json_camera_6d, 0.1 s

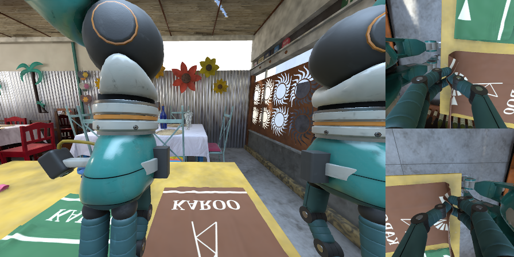R 164 157 141, -1 100 4, 1 4 -100, 0, tips 0 -4 146, 12 5 147, -12 4 146. L -68 151 138, -1 100 3, 1 -3 100, 0, tips 0 3 146, 12 -5 147, -12 -5 148. Base. Head 0 10. Camera 1098, 0 -98 -17
{"right": {"position": [0.164, 0.157, 0.141], "rotation": [1.000, 0.013, 0.006, 0.005, 0.042, -0.999], "gripper": 0.000, "thumb": [0.000, -0.004, 0.146], "index": [0.012, 0.005, 0.147], "middle": [-0.012, 0.004, 0.146]}, "left": {"position": [-0.068, 0.151, 0.138], "rotation": [-1.000, -0.006, 0.007, 0.008, -0.025, 1.000], "gripper": 0.000, "thumb": [0.000, 0.003, 0.146], "index": [0.012, -0.005, 0.147], "middle": [-0.012, -0.005, 0.148]}, "base": [0.000, 0.000, 0.000], "head": [0.000, 0.174]}

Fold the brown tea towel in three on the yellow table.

{"right": {"position": [0.164, 0.155, 0.143], "rotation": [1.000, 0.013, 0.006, 0.005, 0.034, -0.999], "gripper": 0.000, "thumb": [0.000, 0.022, 0.129], "index": [0.012, -0.017, 0.135], "middle": [-0.012, -0.015, 0.136]}, "left": {"position": [-0.068, 0.150, 0.140], "rotation": [-1.000, -0.006, 0.008, 0.008, -0.025, 1.000], "gripper": 0.000, "thumb": [0.000, -0.024, 0.128], "index": [0.012, 0.015, 0.136], "middle": [-0.012, 0.019, 0.135]}, "base": [0.000, 0.000, 0.000], "head": [0.000, 0.174]}
